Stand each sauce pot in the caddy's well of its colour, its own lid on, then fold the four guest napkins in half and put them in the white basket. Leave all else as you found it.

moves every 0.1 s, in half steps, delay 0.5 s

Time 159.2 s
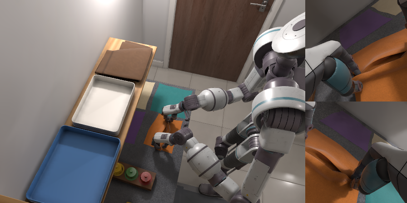C554 R540871483497600500404497526000t522544654i528563655m505561654e671839522 L528871435499600500597501474010t521462654i529429655m506435655e626825339

Lt500493499
Lt500495499i500503499m500501499
Lt501484495i500510496m500505497
Lt503473490i499517493m501508495
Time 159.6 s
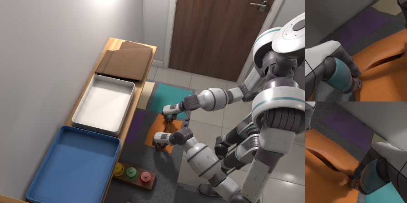C554 R540871482497600500404497526000t522544654i528563655m505561654e671839522 L528871435499600500597501474000t521457654i529436655m506439655e626825339

Lt504465485i498522490m501510494
hold
hold
Lt504467486m501508496
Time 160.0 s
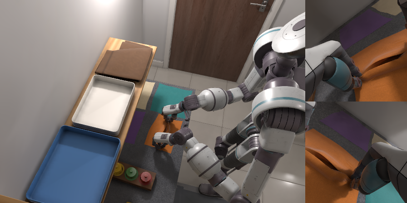C554 R540871483497600500404497526000t522544654i528563655m505561654e671839522 L528871435499600500597501474000t521456654i530437655m506439655e626825339

hold
hold
hold
hold
hold
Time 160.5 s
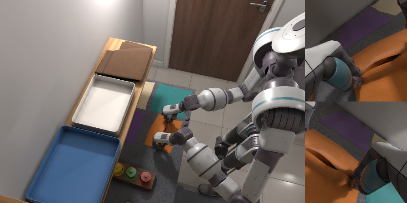C554 R540871483497600500404497526000t522544654i528563655m505561654e671839522 L528871435499600500597501474000t521453654i532439655m505442653e626825339

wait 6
R498506500 L500504500
R498510502 L500506500500500498500
R498510502
hold
hold
hold
hold
L500506500
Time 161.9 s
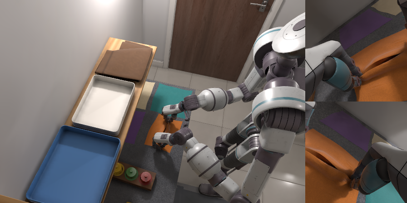C554 R540871483497600500404497526000t522544654i528563655m505561654e670839522 L528871435500600500597501474000t521453653i532439655m505441654e625825339

Rt503533487i500478490m501492495 Lt504469487i497520491
Rt501519493i501491496m501503499 Lt503484494i498506497m501495500
Rt500492500i501519502m500526503 Lt501515501i499476503m500476503
Rt499471501i500540501m500540503 Lt501540501i500454501m500454503
Rt500466502i500540501m500541500 Lt503542501i499451499m501454500
Rt499461499i499531498m501533497 Lt501541497i499459496m501463497
Rt499466497i500515497m501519496 Lt501528495i499476495m502475496
Rt499472495i500505498m500503499 Lt500522495i500494499
Rt500482496i501501500m500496501 Lt503512497i501503502m500496501
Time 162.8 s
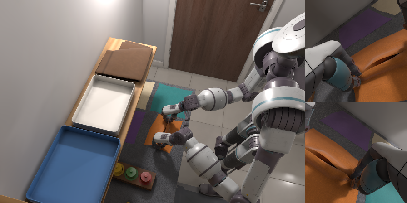C554 R540871483498600500404498526000t522545653i530564655m506564654e670839522 L528871435500600500597500474000t520452653i530437655m505438654e625825339

Ri500498501 Lt502494502i501507502m499501502
Rt501508502i500493501m500498501 Lt501488503m499504502
Rt501526504i500486500m500496501 Lt500488503m499504501
R500504500500500498500t501538502i500479498m500492499 Lt497493501m499505501
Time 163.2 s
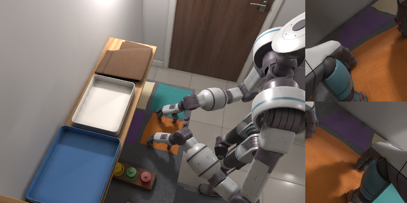C554 R540871483498600500404498526079t522510654i529607654m506612653e670839522 L528872435500600500597500474097t522501653i529383653m506385653e625825339

Rt501538500i500482498m500491499 Lt498494501i500504501m500502501
Rt500500499i500513500m500502500 Lt498490501i500507501m500503500
Rt499486499 Lt499489501i500508500m500504500
Rt499479500 Lm500503500
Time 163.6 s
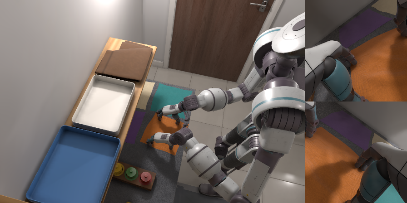C554 R540872483497600500404497526093t522494650i530607655m506609654e670839522 L528872435499600500597501474100t524504652i530386654m506381654e626825339

Rt499483499 Lt500493500m500503500
Rt499487499 Lt500496500
Lt500498500i500499500
R502504500t500495500 L500502500t500499500m500503500
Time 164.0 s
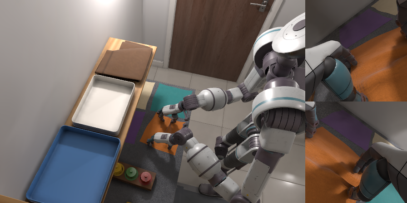C554 R540871482499600500403499526050t522525653i530590654m506601654e669839522 L528872435499600500597501474090t522497653i530390655m506384655e626825339

R502498500t500499500 L500498500m500502500
R500492500t500501501 L500492500t500500499
R500484500t500504501 L500484500
R500480500t500506501 L500480498t500505500i500493500
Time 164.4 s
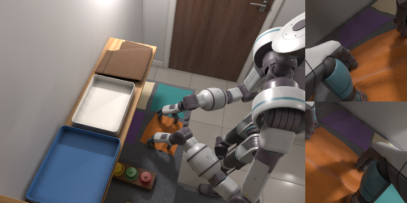C554 R540871483499600500404499526082t521505652i530607654m506607654e669839522 L528871435500600500597500474081t521492654i530396655m506386654e625825339

R502480498t500506500 L500480498t500506500i500492500m500498500
R500484498 L500482500
R500488500t500502500 L500486500
R500492500 L500492500
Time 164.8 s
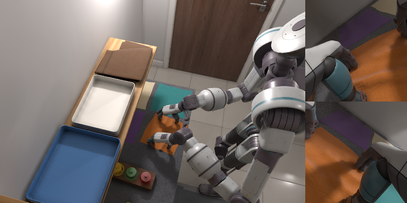C554 R540871483498600500404498526085t521502652i530607654m506607654e670839522 L528871435500600500597500474079t521491654i530395655m506388654e625825339

R502496500 L500496500
R500498500
R500500500
hold
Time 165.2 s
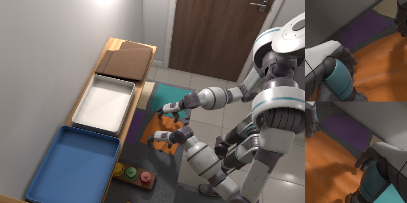C554 R540867483498600500404498526079t521508653i530607654m506607654e669839522 L528866435500600500597501474089t521496653i530387655m506387654e624824338

hold
R506502499500502500500t500497500i500503500m500503500 L500502502500504500500t500496500i500503500m500503500
R514502500500506500500t500494500i500506500m500506500 L498502502500506500500i500501500m500501500
R525502497500512500500e521500490 L496502504500512500500t501487500i500507500m500504500
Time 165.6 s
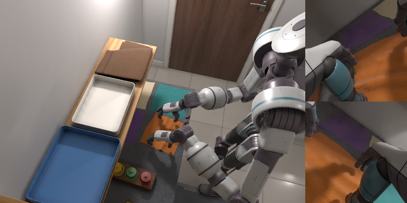C554 R540865483498600500404498526078t521509653i530607654m506607654e669840522 L528865435500600500597500474090t521497653i530387655m506387654e624824338

R531504495500516500500e520498504 L493506505500516500500t500498500i500502500
R529514495500514500500e514496520 L493514505500514500500t500495500i500504500
R522524498500510500500e515498514 L496522504500510500500t499504500i500499500
R512520499500506500500e510498503 L498520502500506500500i499500500m500501500
R504514500 L500516500t500503500i500499500
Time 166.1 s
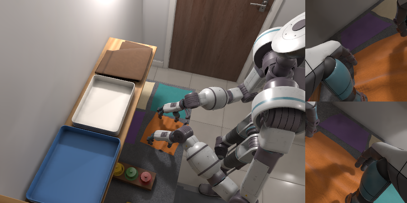C554 R541865483498600500404498528083t521506653i530610654m506610654e670840521 L528865436500600500596501472086t521494653i530389655m506388654e623824338

R500512500 L500512500
R502518500 L502516500
R500514500 L500514500
R500508500 L500510500
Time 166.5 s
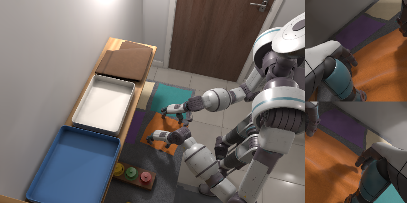C554 R547868482498600501407498538089t521503653i530613654m506613654e674839522 L526868437499600500593501463077t522489653i530392655m506391654e620822335

R500508500
hold
hold
Rt501497500i500503500m500503500 Lt500504500i500497500m500497500
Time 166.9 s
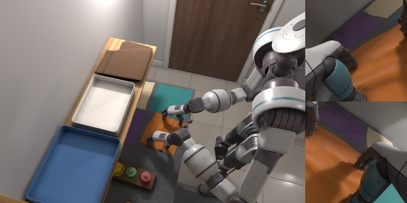C554 R548871482498600501408498539089t521503653i530613654m506613654e675839522 L526871437500600500592500462080t521492653i530392655m506392654e621822336

Rt501493500i500506500m500507500 Lt500509500i500494500m500492500
Rt501489500i500509500m500511500 Lt500514500i500491500m500487500
Rt501488499m500511500 Lt501518499i500489500m500484500
Rt501489499m500508500 L500504500t501519497i500493500m500481499
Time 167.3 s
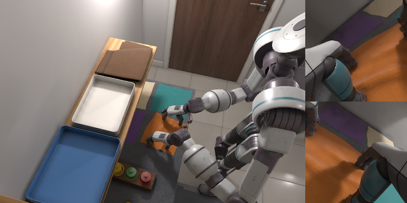C554 R547871482499600500408499539090t521503653i530613654m506613654e674839522 L526872437500600500592500462080t521492653i530392655m506391654e621822336

Rm500506500 Lt501516496i500494501m500481499
Rt501494499m500501500 Lt500506498i500496500m500486498
Rt500497499i500498500 Lt500497501i500495499m501493499
Rt500506501i500495501m500497500 Lt499493503i500495499m500504501
